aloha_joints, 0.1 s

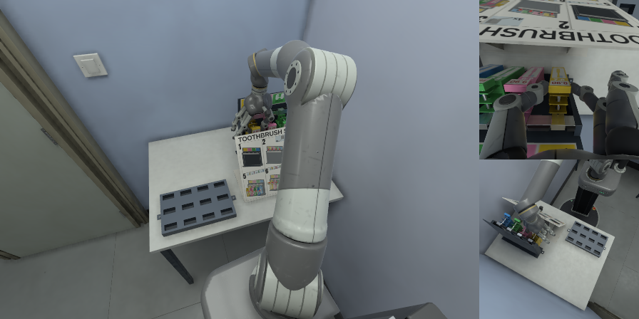R joints 36 36 22 81 -36 79 -117, 634 -219 219, -3 2 -100, 12 99 2, 35, tips 0 -30 176, 30 103 174, 0 29 178, -30 95 176. Torso joints 752. Base. Head -23 49. Camera 11 126 819, 60 -26 -75, -39 -92 0
[0.631, 0.636, 0.391, 1.421, -0.624, 1.375, -2.048, 0.23, 0.000, -0.030, 0.176, 0.030, 0.103, 0.174, 0.000, 0.029, 0.178, -0.030, 0.095, 0.176, 0.752, 0.000, 0.000, 0.000, -0.404, 0.854]

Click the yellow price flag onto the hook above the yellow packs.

[0.638, 0.624, 0.393, 1.440, -0.617, 1.362, -2.045, 0.14, 0.000, -0.024, 0.175, 0.030, 0.109, 0.170, 0.000, 0.019, 0.175, -0.030, 0.095, 0.176, 0.752, 0.000, 0.000, 0.000, -0.402, 0.854]
